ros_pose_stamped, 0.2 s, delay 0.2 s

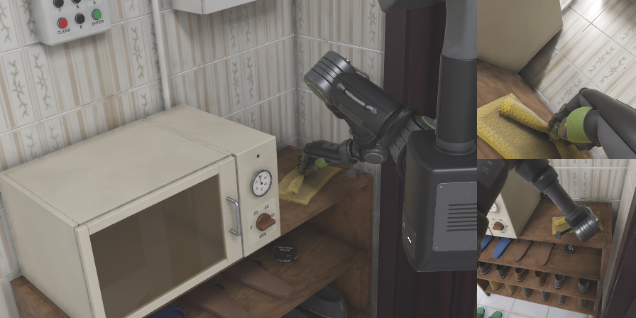R 277 -554 282, 47 -25 -85, 75 -40 53, 0, tips 12 45 112, 23 57 111, 5 61 115, -11 51 111, -27 51 97. Camera 345 992 1081, 6 -90 -44, -100 -3 -7
pose: {position: {x: 0.2771, y: -0.5537, z: 0.2818}, orientation: {x: 0.824, y: 0.494, z: 0.144, w: 0.237}}
gripper: {position: 0.0000}
thumb: {thumb_x: 0.0122, thumb_y: 0.0454, thumb_z: 0.1118}
index: {index_x: 0.0227, index_y: 0.0568, index_z: 0.1112}
middle: {middle_x: 0.0053, middle_y: 0.0605, middle_z: 0.1154}
ring: {ring_x: -0.0114, ring_y: 0.0512, ring_z: 0.1111}
little: {little_x: -0.0268, little_y: 0.0509, little_z: 0.0973}

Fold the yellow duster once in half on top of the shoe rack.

pose: {position: {x: 0.2763, y: -0.5516, z: 0.2808}, orientation: {x: 0.824, y: 0.495, z: 0.143, w: 0.236}}
thumb: {thumb_x: 0.0204, thumb_y: 0.0738, thumb_z: 0.0984}
index: {index_x: 0.0225, index_y: 0.0438, index_z: 0.1063}
middle: {middle_x: 0.0056, middle_y: 0.0496, middle_z: 0.1106}
ring: {ring_x: -0.0113, ring_y: 0.0515, ring_z: 0.1111}
little: {little_x: -0.0280, little_y: 0.0532, little_z: 0.0980}
